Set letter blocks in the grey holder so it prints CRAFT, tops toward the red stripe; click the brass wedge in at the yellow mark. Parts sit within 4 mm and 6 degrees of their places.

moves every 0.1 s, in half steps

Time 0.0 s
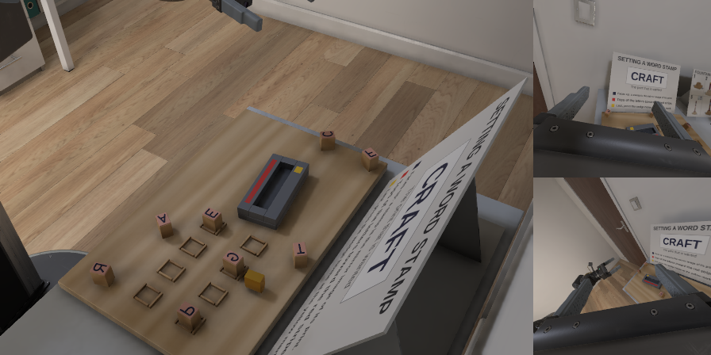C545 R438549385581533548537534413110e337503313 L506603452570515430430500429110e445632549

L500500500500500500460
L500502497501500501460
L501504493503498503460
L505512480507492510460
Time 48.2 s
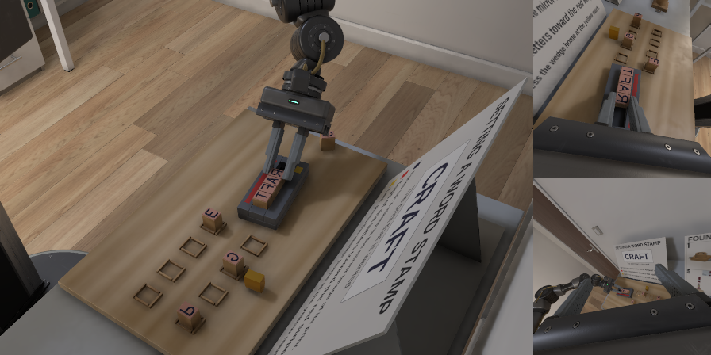C545 R437549351593534517505534406110e326521298 L500654414470570435410500543024e486575507

hold
hold
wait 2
L500496500
L500492500
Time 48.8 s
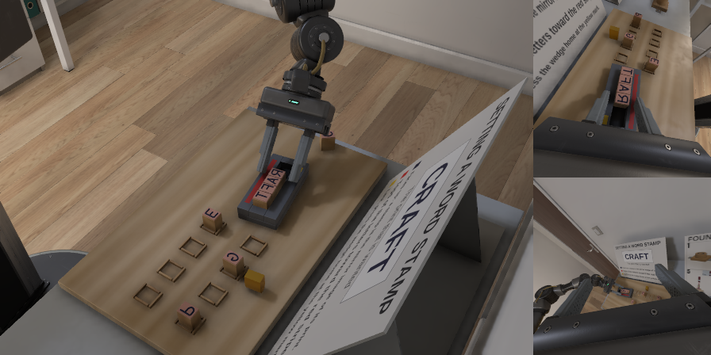C545 R437549351593534517505534406110e326521298 L500654414470570435410500543044e486575507

L500480500
L500466503
L509464511504494499500
L519476524510486496500
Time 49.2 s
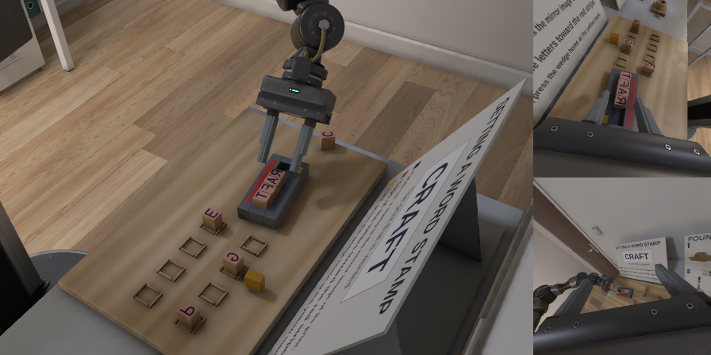C545 R437549351593534517505534406110e326521298 L501648415471571435409500541044e486571509

L536488543517472494500
L556496566525460494500
L569502578530454495500
L572502581531452497500
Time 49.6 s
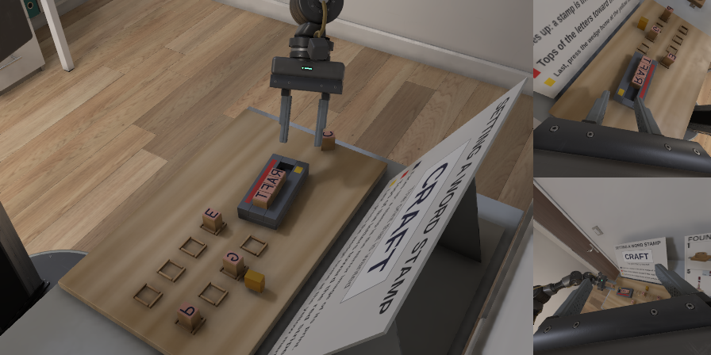C545 R437549351593534517505534406110e326521298 L512647427490581443401500516044e484565515

L560504570527458498500
L544506552523468500500
L526510531514480500500
L513514513
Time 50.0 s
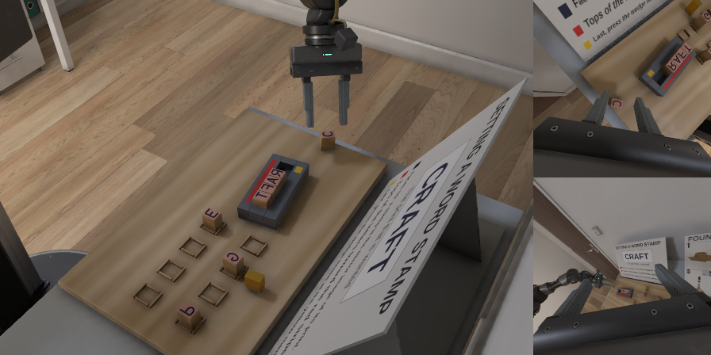C545 R437549351593534517505534406110e326521298 L522648438503589455400500492044e484562516

L504514504
L500508500
L499504499
hold
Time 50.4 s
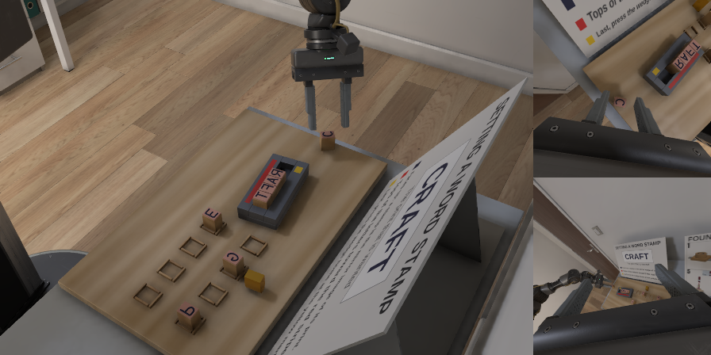C545 R437549351592534517505534406110e326521298 L522650438504590456400500491044e484563515

hold
hold
L500506500
L500514500
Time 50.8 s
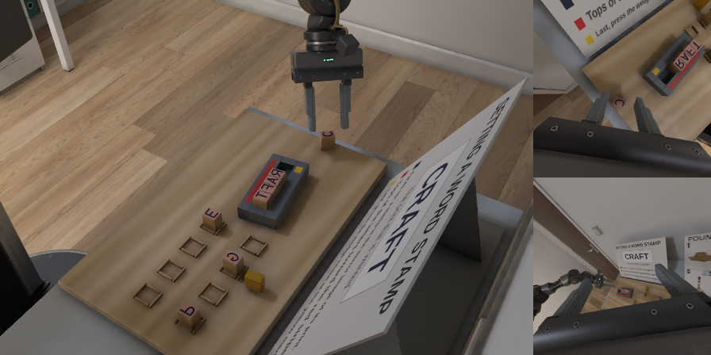C545 R437549351593534517505534406110e326521298 L522651438504590456400500491044e484563515

L500524500
L501532499
L500530500e504510487
L500518500e501504496
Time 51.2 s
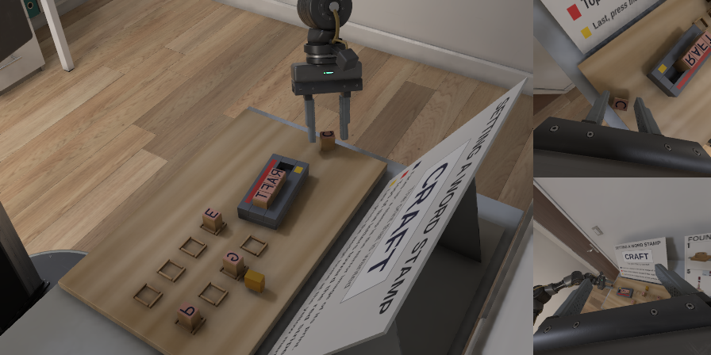C545 R437549351592534517505534406110e326521298 L522657438504590456400500491044e485566514

L500508500
hold
hold
hold
L499500501501498501460
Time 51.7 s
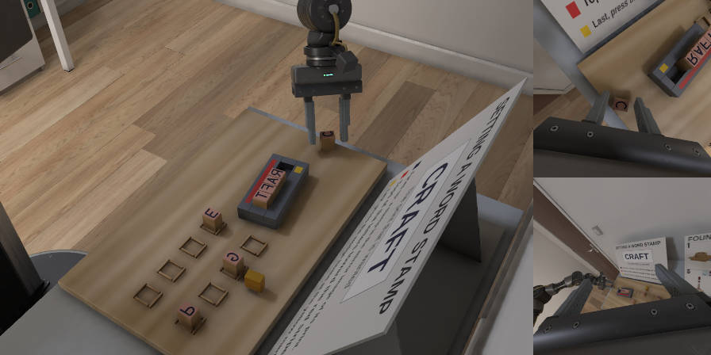C545 R437549351593534517505534406110e326521298 L522658438504590456400500491044e485567513

L499500501501498501460
L500498500500500500460
L500498500500500500460
L500500500500500500473
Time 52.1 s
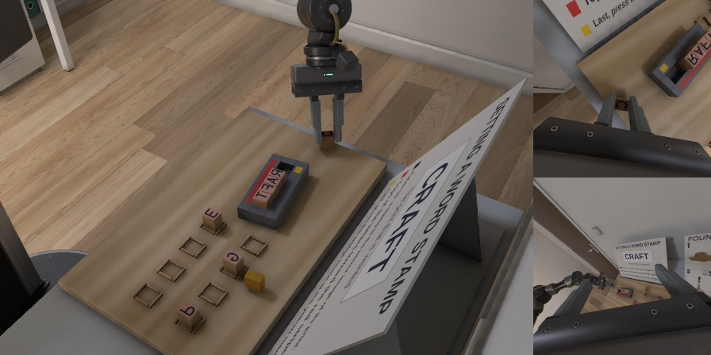C545 R437549351593534517505534406110e326521298 L522658438504590457400499490023e485567513

L500500500
hold
L500492500
L500484500
L500466500
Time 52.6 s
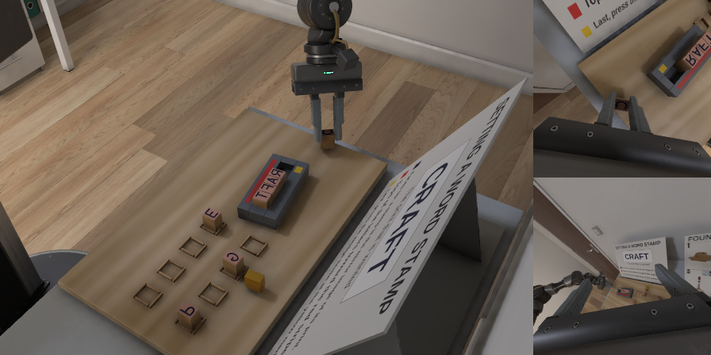C545 R437549351592534517505534406110e326521298 L522656438504590457400500490023e485566514

L500452500500498500500
L497446497500490500500
L496450493500478497500
L493464487503454497500
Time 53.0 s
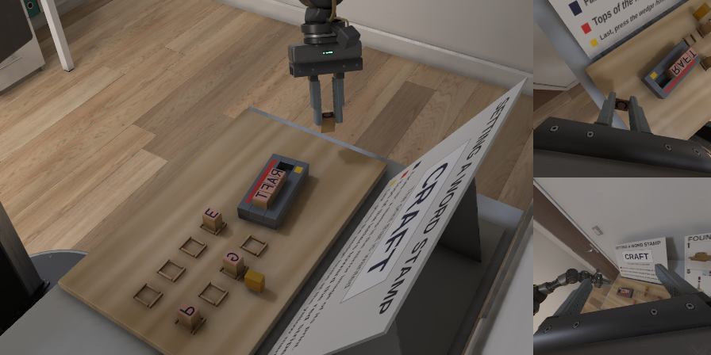C545 R437549351593534517505534406110e326521298 L522646438508590457402500482023e483560516

L487482482503434497500
L483494478501418496500e505486469
L481498476503410494500
L481498476504406496500
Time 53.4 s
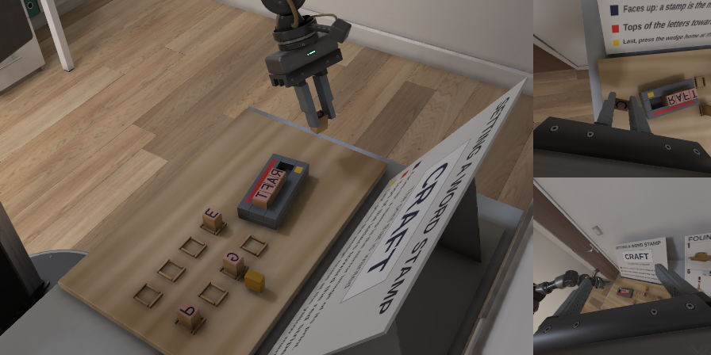C545 R437549351593534517505534406110e326521298 L519643434532590470426503433023e484557510

L483500478504406499500
L481500479504406499500
L479502479507404499500e491478346
L476500479508404500500e473462333
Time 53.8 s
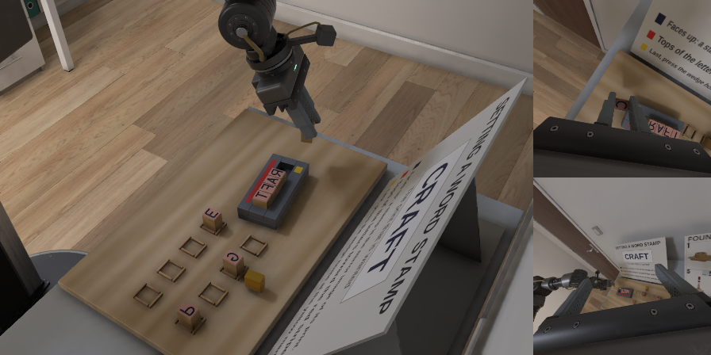C545 R437549351592534517505534406110e326521298 L514644429544590499485506401023e484554483

L476498479507404501500e460466343
L473498479507404501500e450478353
L473500479506404503500e446494366
L474500480504406501500e451514385
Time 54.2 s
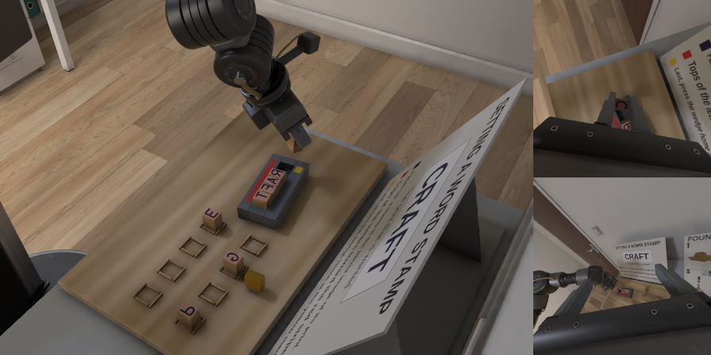C545 R437549351593534517505534406110e326521298 L509644425532590531551511415023e474549453

L474500480504414501500e458534406
L477502483503428503500e465538427
L483504486500448503500e474532447
L490512493501468501500e483526469
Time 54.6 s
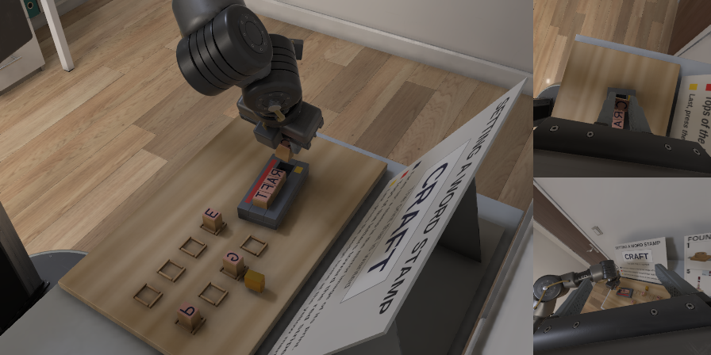C545 R437549351592534517505534406110e326521298 L504644421510589544587514452023e466556437

L496522499501486501500
L499528501
L500526500
L500518500499500499500
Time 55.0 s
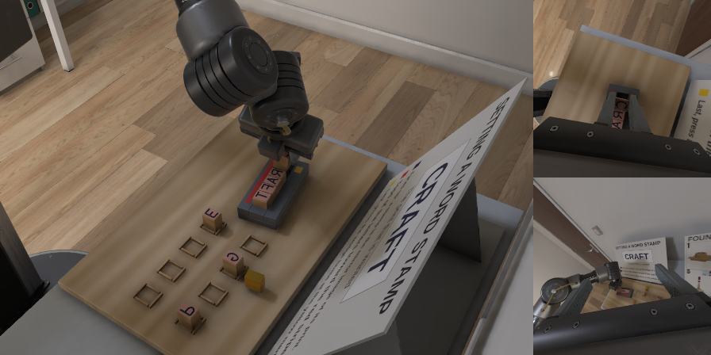C545 R437549351592534517505534406110e326521298 L504649421507589545590515458023e465561434

hold
hold
hold
hold
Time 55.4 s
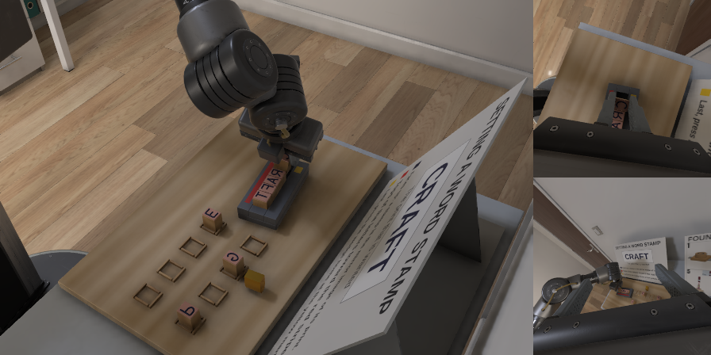C545 R437549351593534517505534406110e326521298 L504650421507589545590514458023e465561435

L501504501
L501506501
L501508501
L501510501
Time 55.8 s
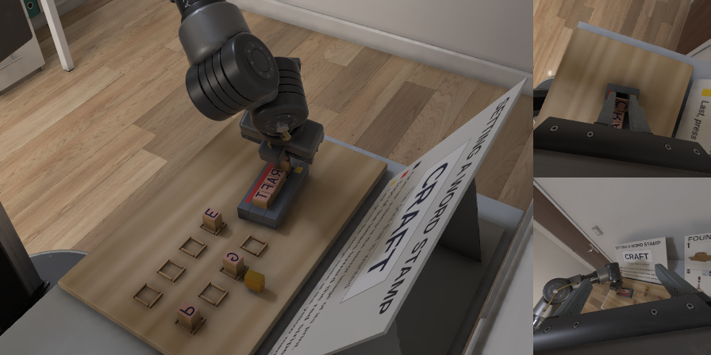C545 R437549351593534517505534406110e326521298 L504651421507589545590514458023e466562435

L499512501497500492500
L497512500493500482500
L494510497491500483500
L494510497493500487500
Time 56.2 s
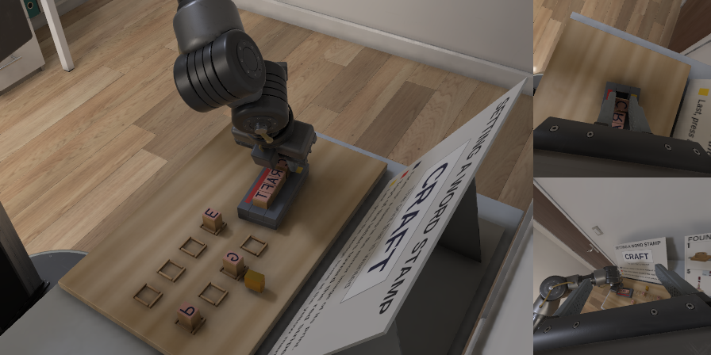C545 R437549351593534517505534406110e326521298 L503654421516590541591503458023e469560439

L496508496496500493500
hold
L499502499
hold
L500500500
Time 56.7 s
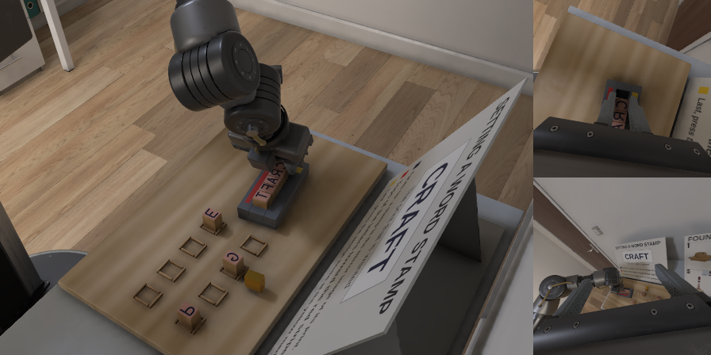C545 R437549351593534517505534406110e326521298 L503655420518590539591500457023e469560441

hold
hold
L500500500500500500510
L500500500500500500505
hold
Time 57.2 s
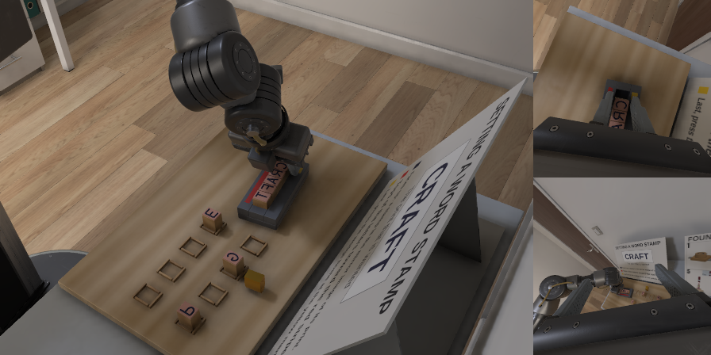C545 R437549351593534517505534406110e326521298 L503655420518590539591500457033e469560440

hold
hold
hold
L499496501
L499490501
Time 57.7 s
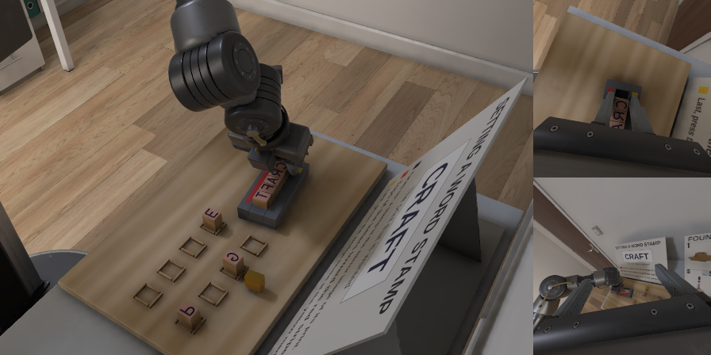C545 R437549351593534517505534406110e326521298 L503654420518590539590500457028e469560441

L500480500
L500468500500502500500
L500464494501510499500
L498474487504524499500
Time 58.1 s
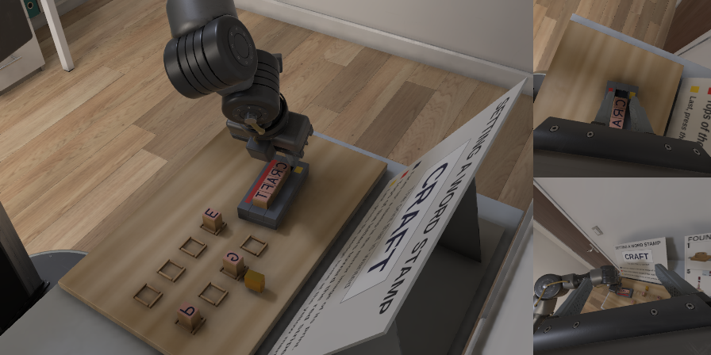C545 R437549351593534517505534406110e326521298 L503649420520590539589500455028e469555441

L498486476506544497500
L498496462507564496500
L497498452506578494500
L495500448506586491500e494478503
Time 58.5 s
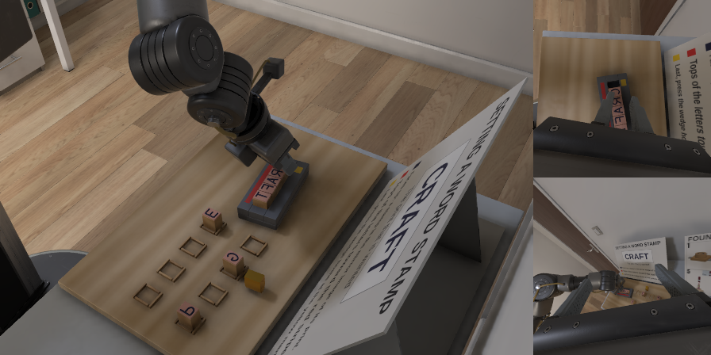C545 R437549351593534517505534406110e326521298 L502647413538587531563500422028e466550439

L494498446504590490500e507486518
L492500445501590490500e523498537
L492500445501590490500e530502546
L491500446500590489500e537512559
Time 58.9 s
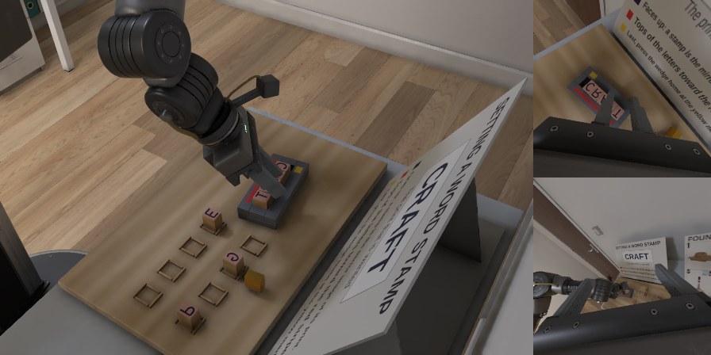C545 R437549351593534517505534406110e326521298 L500647401555583501502500400028e469549445

L491498446497590489500e540510570
L490500448496588490500
L490500448494590492500
L488500449491590492500
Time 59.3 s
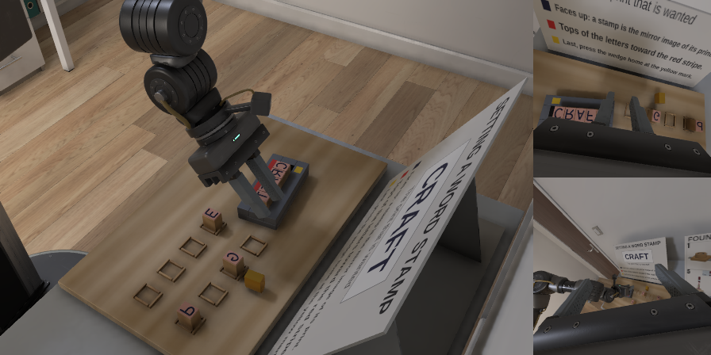C545 R437549351593534517505534406110e326521298 L497647390550579464441500419028e477551460

L488500449490592493500e538538599
L487500448489590494500e533560592
L488498449489592497500e526568573
L488498452487592499500
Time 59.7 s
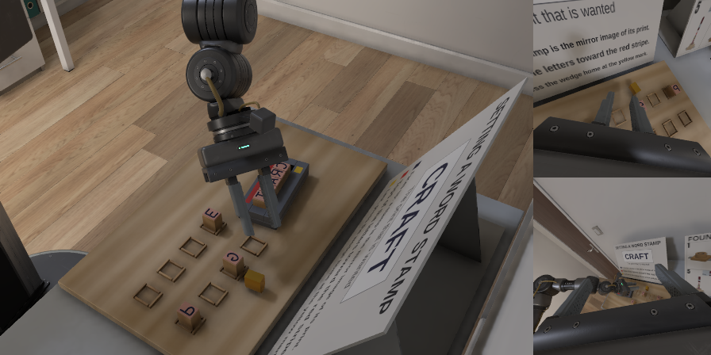C545 R437549351592534517505534406110e326521298 L494647379519574436404500472028e485561477

L488498452486590500500
L487500453487586502500
L488502463490572502500
L491504475493552501500
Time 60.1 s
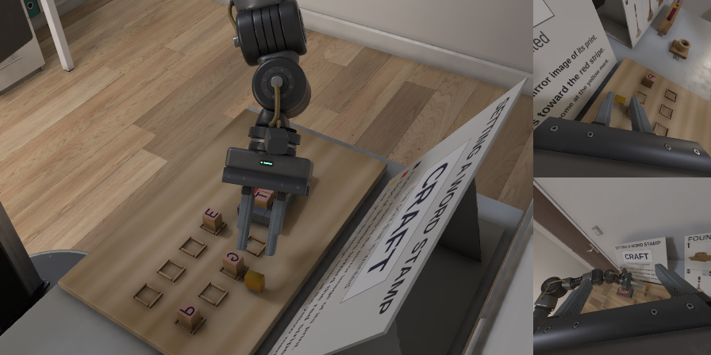C545 R437549351593534517505534406110e326521298 L492647370477568431405500531028e484569471

L496510487496530501500
L499514496499512501500
L499514499
L500508500500500500500
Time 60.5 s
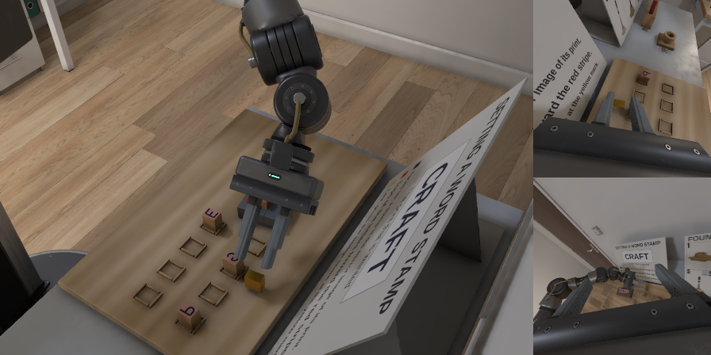C545 R437549351593534517505534406110e326521298 L491649368467567433410500544028e483573466

hold
hold
hold
hold
L501506501
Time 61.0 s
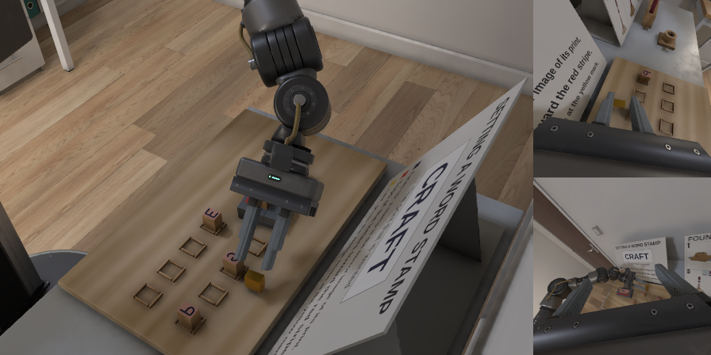C545 R437549351593534517505534406110e326521298 L491650368467567433410500544028e483574466

L503514500
L501526499
L500532500
L500528500
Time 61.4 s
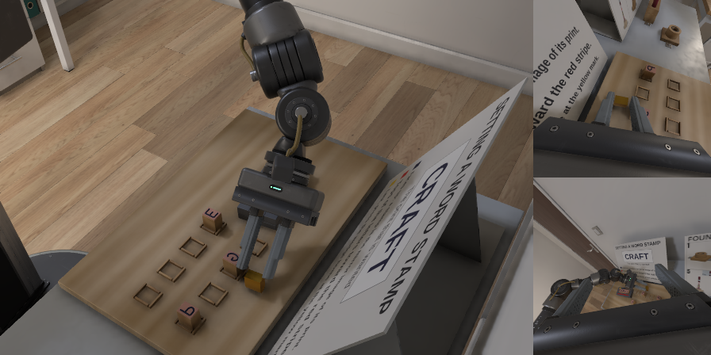C545 R437549351592534517505534406110e326521298 L492655368467567433410500544028e483577465

L500520500
hold
hold
hold
hold
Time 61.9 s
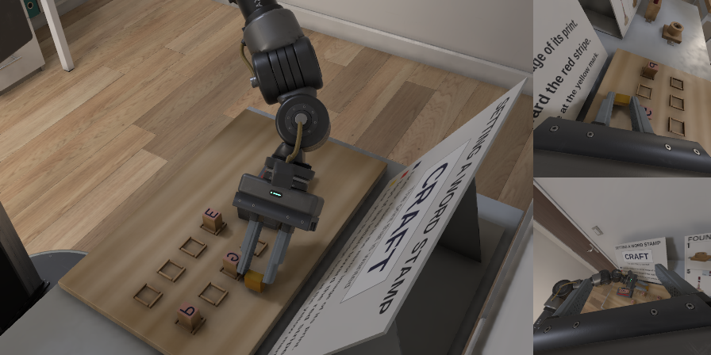C545 R437549351593534517505534406110e326521298 L491657368467567433410500544028e483579465

L500500500500500500472
hold
hold
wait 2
L499492501
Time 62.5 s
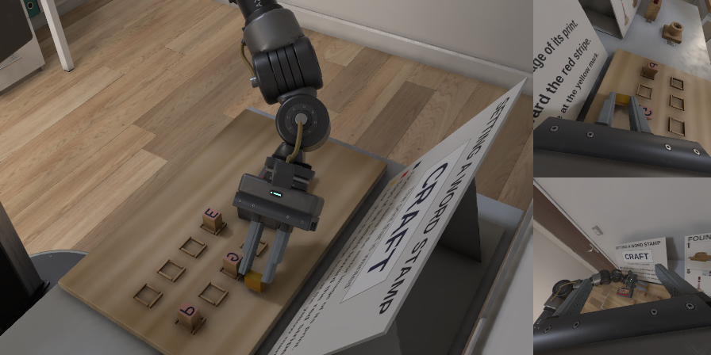C545 R437549351593534517505534406110e326521298 L491657368467567433410500544023e483579465

L499482501
L500464500
L500452503
L503446514
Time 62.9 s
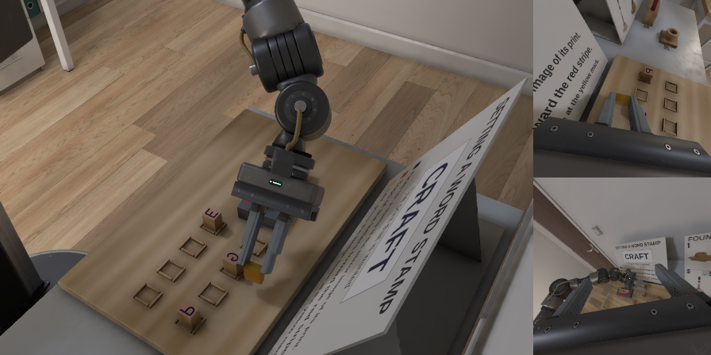C545 R437549351593534517505534406110e326521298 L491651368467567433410500544023e483574466

L506448528500500503500
L512464556501500504500
L516482580503500506500
L522492600503500508500
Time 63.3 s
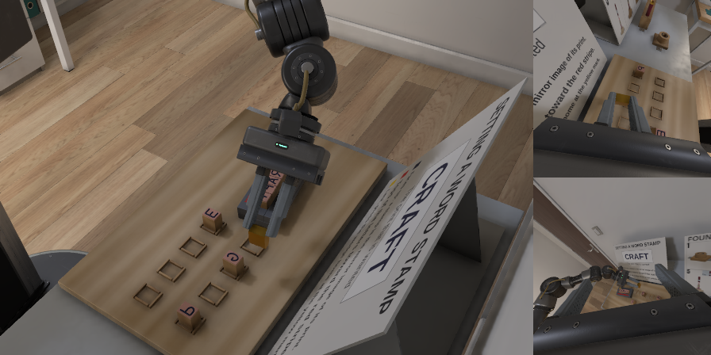C545 R437549351593534517505534406110e326521298 L494643379466567434410497543023e485567477

L522498609503500508500
L524500613503498508500
L522500611504500507500
L521500610504500507500e497502581
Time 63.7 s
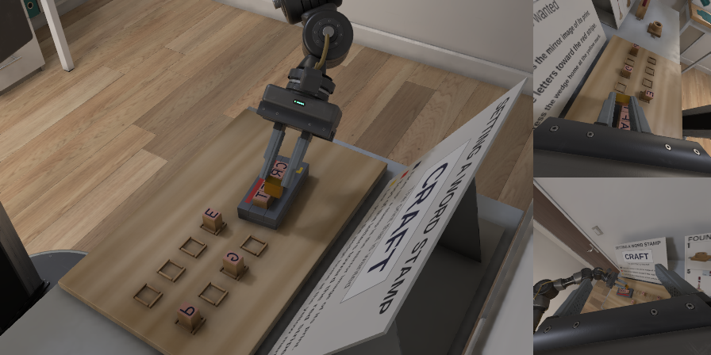C545 R437549351592534517505534406110e326521298 L500643402463567435410491543023e487565494

L521498602504500507500e495506576
L516502586501500507500e494502558
L513504564501500504500e495504540
L507514535e497514520
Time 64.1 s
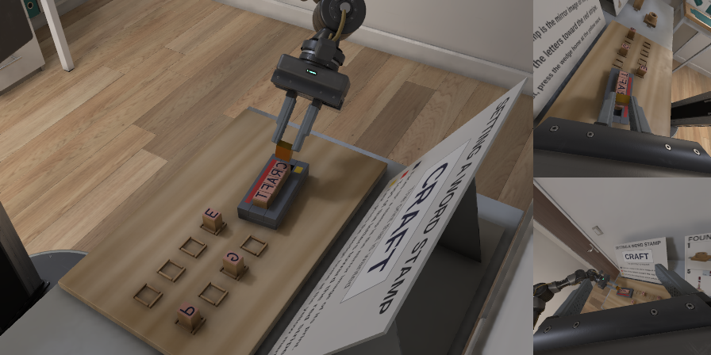C545 R437549351593534517505534406110e326521298 L504643420460566436410487542023e486566507

L503522514501500501500e500520503
L500528503
L500526500
L500518500
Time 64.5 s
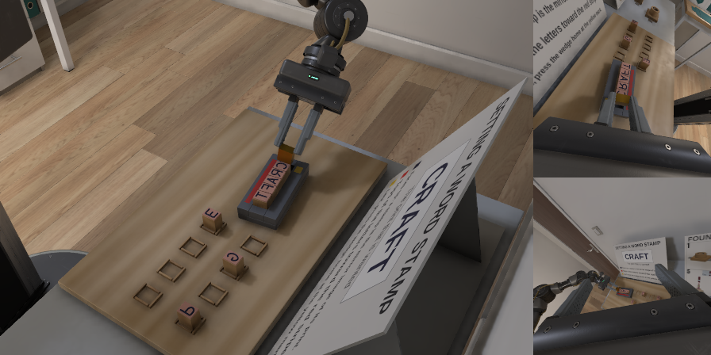C545 R437549351593534517505534406110e326521298 L504648422460566437410486542023e486570508

hold
hold
hold
L500500500
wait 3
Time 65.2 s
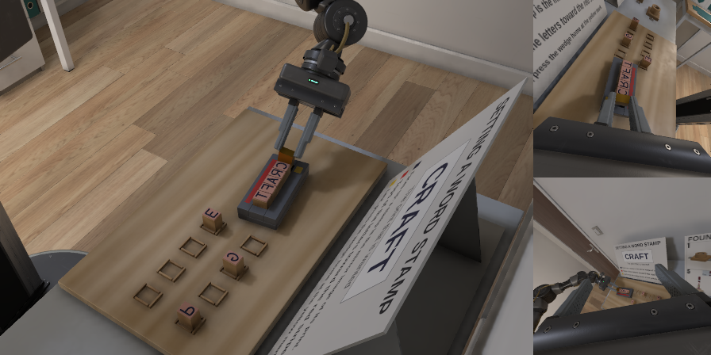C545 R437549351592534517505534406110e326521298 L504649422460566437410486542023e486571507

L500502500
L500506500
L501508499
L503508500499500499500
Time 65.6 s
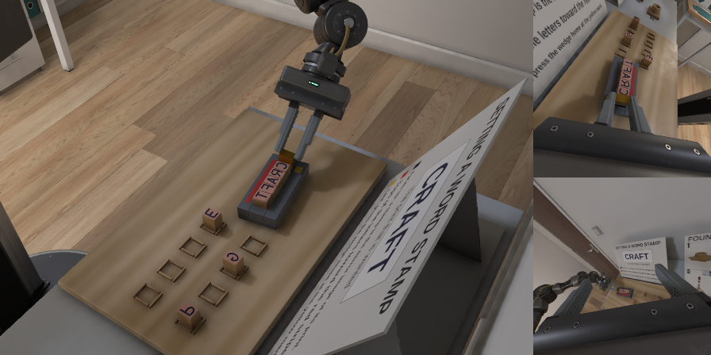C545 R437549351592534517505534406110e326521298 L504651422460566437410486542023e486572507

L499510501494500489500
L494512503490500479500
L494510503493500482500
L496510501496500490500
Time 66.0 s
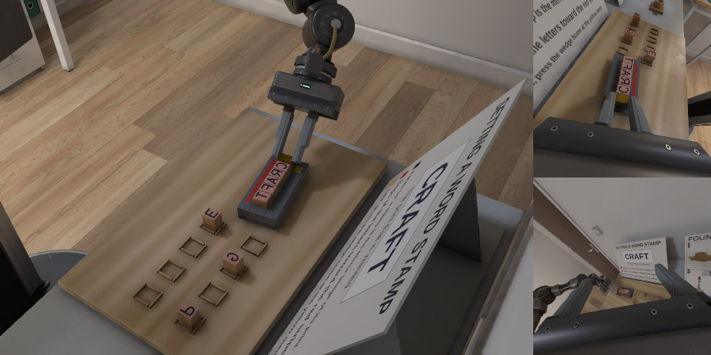C545 R437549351593534517505534406110e326521298 L504653422468567433409498542023e486572511

L499510499499500496500
L500512497
L497512497
L497516497
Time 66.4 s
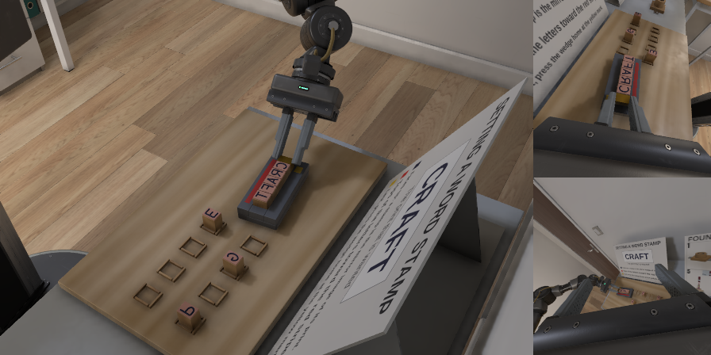C545 R436549351593534517505534406110e326521298 L504654422469567432409500542023e485573511

L499518496
L497520494
L497520494
hold
hold
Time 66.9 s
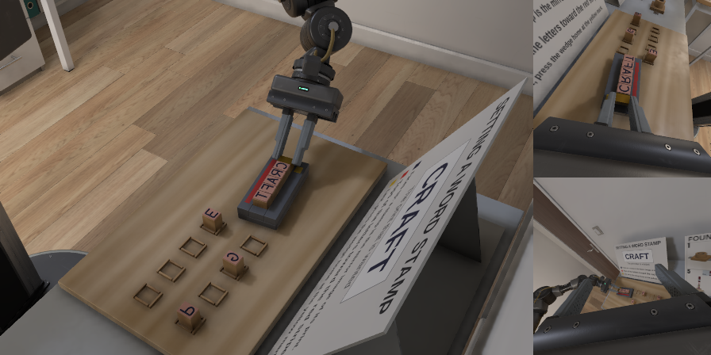C545 R436549352593534517505534406110e326521298 L504654422468566432409500542023e485574511

hold
L499516496
L499512499
L499506499
L500502500
L500498500
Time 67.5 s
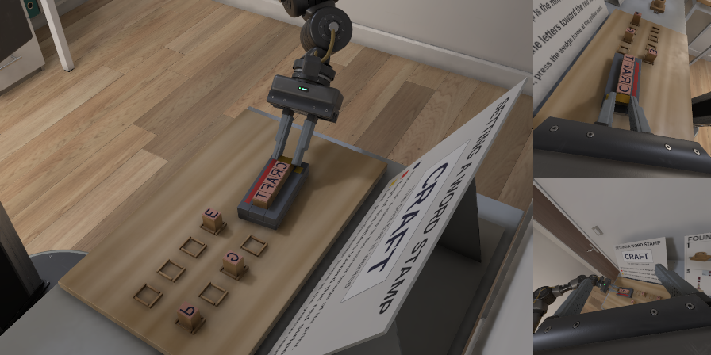C545 R437549351593534517505534406110e326521298 L504654422468567432409500542023e485574512

hold
L500496500
L500496500500500500500
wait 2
L501496501500500500521
hold
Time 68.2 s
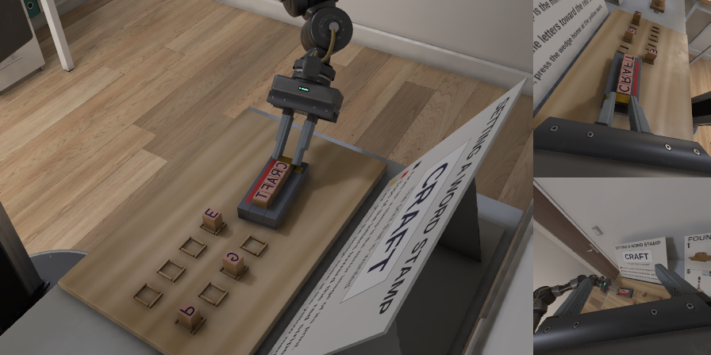C545 R437549351592534517505534406110e326521298 L504654422468567433410500543023e485573512

hold
hold
L499502501
hold
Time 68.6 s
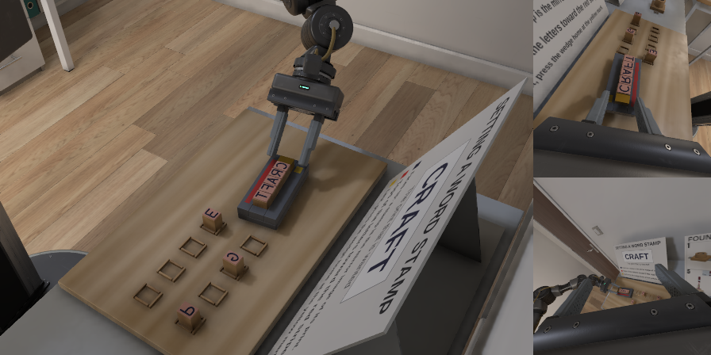C545 R437549351593534517505534406110e326521298 L504654422468567433409500542044e485573512

L497498500
L499488501
L500472500
L500454500
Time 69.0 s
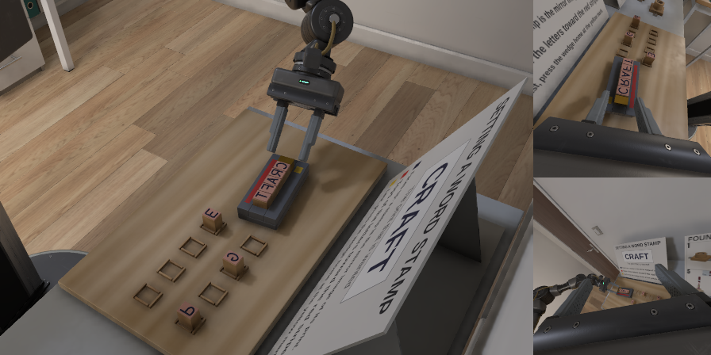C545 R437549351592534517505534406110e326521298 L504650422468567433409500542044e485571512

L497440503500496500500
L494434509501490499500
L492434517503478500500
L488432527504466499500
